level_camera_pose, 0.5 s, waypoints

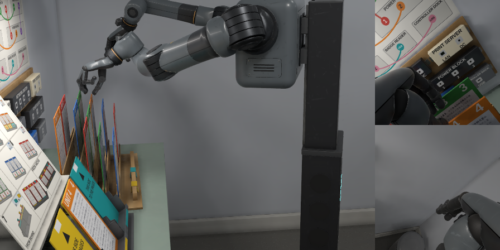R -295 332 2141, 0 100 0, -75 0 66, 96, tips 17 -13 122, 29 106 123, 6 107 125, -18 107 121. L -362 400 1851, -26 96 -4, 96 26 12, 14, tips 17 -31 123, 25 -62 124, 6 -63 124, -13 -41 66. Base. Camera 689, -1 28 96, 100 4 0
R426583785500600500425500566096t500500500i500500500m500500500r500500500 L410600713474596496596526512014t500500500i500500500m500500500r500500500 B500500500

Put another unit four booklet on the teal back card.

L411610713475597497596525512015m500501500r500500499
